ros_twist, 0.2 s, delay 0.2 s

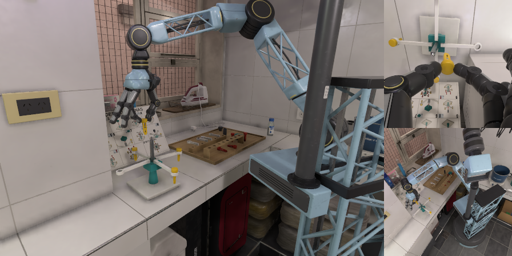R 330 612 315, -1 -1 -100, -40 92 0, 18, tips 0 -22 175, 30 95 176, 0 19 177, -30 106 172. Base. Camera -502 727 503, 90 -34 -27, -35 -94 1

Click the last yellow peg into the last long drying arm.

twist: {linear: {x: -0.048, y: 0.176, z: -0.108}, angular: {x: -0.01, y: -0.01, z: 0.01}}
gripper: {position: 0.003}
thumb: {thumb_x: 0.000, thumb_y: 0.000, thumb_z: 0.000}
index: {index_x: 0.000, index_y: 0.000, index_z: 0.000}
middle: {middle_x: 0.000, middle_y: 0.000, middle_z: 0.000}
ring: {ring_x: 0.000, ring_y: 0.000, ring_z: 0.000}
cmd_vel: {linear: {x: 0.000, y: 0.000}, angular: {z: 0.00}}
